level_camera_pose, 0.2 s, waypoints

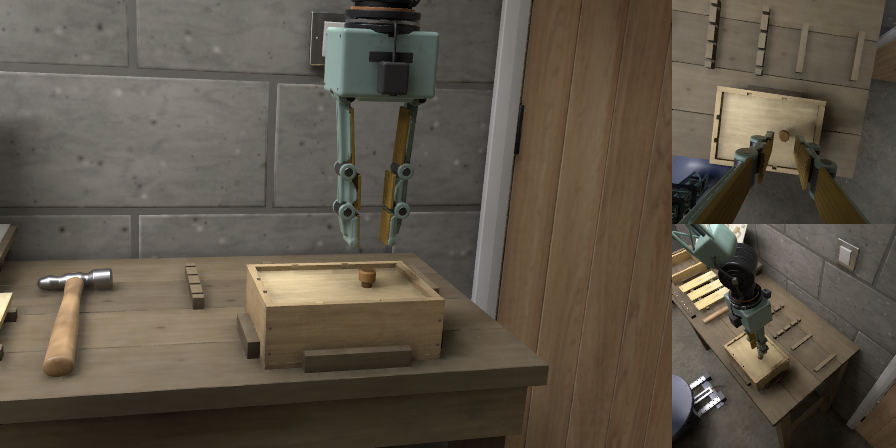R 57 237 939, 1 100 1, 97 -1 26, 35. Camera 389, 1 25 97, 100 -6 0
R514559485501600501597499526035

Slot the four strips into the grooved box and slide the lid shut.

R514552485501600500597499526035
